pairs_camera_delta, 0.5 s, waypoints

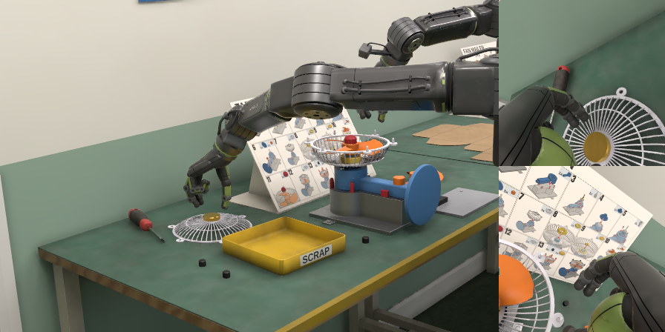R 303 -125 1747, 6 97 25, -47 -20 86, 44, tips 15 17 125, 24 77 125, 7 77 125, -10 40 65, -21 39 59. L -88 84 1652, 6 97 25, 88 7 -46, 54, tips 15 -12 124, 24 -81 125, 6 -81 125, -10 -41 66, -21 -39 59. Base. Camera 557, -5 -97 -25

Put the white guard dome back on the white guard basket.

R: position x=+111 y=-3 z=+129 rotation rx=-1.2 ry=-18.0 rz=-4.5 grip=+1 thumb thumb_x=+0 thumb_y=+0 thumb_z=+0 index index_x=+0 index_y=+0 index_z=+0 middle middle_x=+0 middle_y=+0 middle_z=+0 ring ring_x=+0 ring_y=+0 ring_z=+1 little little_x=+1 little_y=+0 little_z=+0 | L: position x=+1 y=+3 z=+1 rotation rx=+0.1 ry=-0.2 rz=+0.3 grip=+1 thumb thumb_x=+0 thumb_y=+1 thumb_z=+0 index index_x=+0 index_y=-1 index_z=+0 middle middle_x=+0 middle_y=+0 middle_z=+0 ring ring_x=+0 ring_y=+0 ring_z=+0 little little_x=+0 little_y=+0 little_z=+0 | base forward=+0 left=+0 turn_left=+0.0
